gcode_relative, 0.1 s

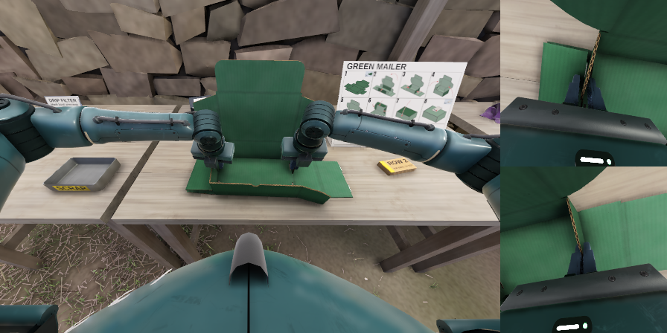R 484 -145 826, 31 -1 -95, -5 -100 0, 2. L 506 107 811, 38 7 -92, -9 -99 -11, 16. Base. Head 0 46. Camera 110 0 1206, 70 0 -72, -1 -100 0

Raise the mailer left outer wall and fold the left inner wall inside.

T1 G91 G1 X0.0 Y0.0 Z0.0 A0.0 B0.0 C0.0 S0.0
T2 G91 G1 X0.0 Y0.0 Z0.0 A0.0 B0.0 C0.0 S0.0
